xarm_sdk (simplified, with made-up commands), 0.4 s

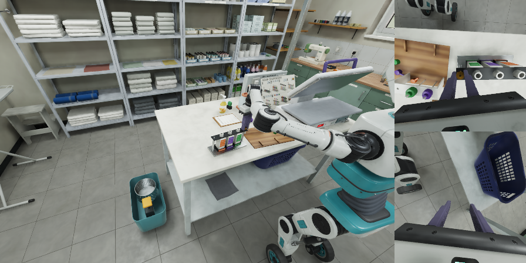R 258 -360 728, 36 7 -93, 86 -41 30, 60. L 517 381 984, 0 0 -100, -32 95 0, 23. Base. Camera -244 915 1610, 76 -21 -61, -25 -97 3
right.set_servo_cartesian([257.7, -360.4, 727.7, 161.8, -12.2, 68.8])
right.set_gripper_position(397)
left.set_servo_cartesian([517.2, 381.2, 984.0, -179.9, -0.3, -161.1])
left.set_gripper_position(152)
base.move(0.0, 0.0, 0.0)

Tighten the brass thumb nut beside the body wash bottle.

left.set_servo_cartesian([517.3, 381.2, 984.1, -179.9, -0.3, -165.6])
left.set_gripper_position(225)
base.move(0.1, 0.0, 0.0)
